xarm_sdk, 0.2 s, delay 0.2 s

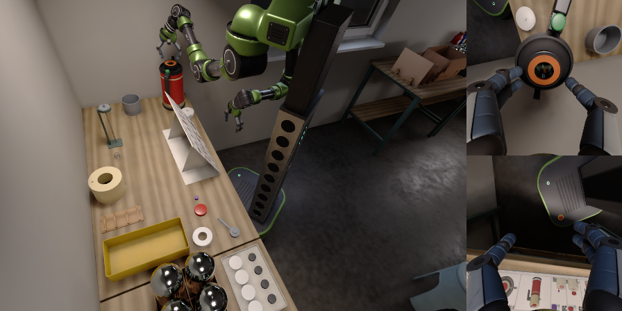R 224 -45 73, 0 0 -100, -94 33 0, 92, tips 0 -55 146, 12 54 147, -12 54 147. L 676 -55 329, 0 0 -100, 78 62 0, 67, tips 0 43 145, 12 -42 146, -12 -42 146. Base. Camera -265 960 1041, 27 -61 -74, -85 -51 11
right.set_servo_cartesian([223.6, -45.1, 73.2, 179.9, 0.0, -109.3])
right.set_gripper_position(618)
right.move_thumb(0.0, -55.2, 145.6)
right.move_index(11.5, 53.6, 146.7)
right.move_middle(-11.5, 53.6, 146.7)
left.set_servo_cartesian([676.2, -55.0, 329.5, 179.9, -0.1, 128.3])
left.set_gripper_position(453)
left.move_thumb(0.0, 42.6, 145.4)
left.move_index(11.5, -41.7, 146.3)
left.move_middle(-11.5, -41.8, 146.4)
base.move(0.0, 0.0, 0.0)

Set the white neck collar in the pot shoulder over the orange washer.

right.set_servo_cartesian([223.8, -45.1, 74.0, 179.9, 0.0, -109.3])
right.set_gripper_position(620)
right.move_thumb(0.0, -55.4, 145.5)
right.move_index(11.5, 53.6, 146.4)
right.move_middle(-11.5, 53.9, 146.7)
left.set_servo_cartesian([676.6, -54.4, 339.0, 179.9, -0.1, 128.4])
left.set_gripper_position(457)
left.move_thumb(0.0, 43.0, 145.4)
left.move_middle(-11.5, -41.7, 146.4)
base.move(-0.1, -0.1, 0.0)
